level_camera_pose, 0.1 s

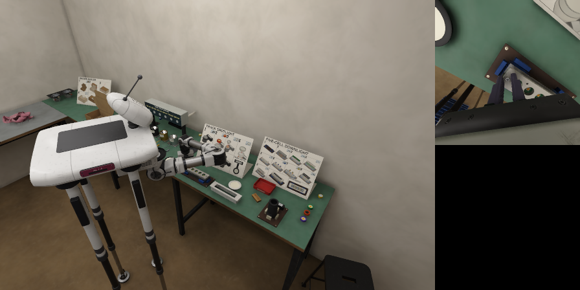R -229 1186 1445, 0 100 0, 98 0 19, 16. Base. Camera 1247, 0 57 82, 100 0 0
R443796611500600500598500519016 B500500500

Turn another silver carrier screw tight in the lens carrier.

R443797611500600500584500553000
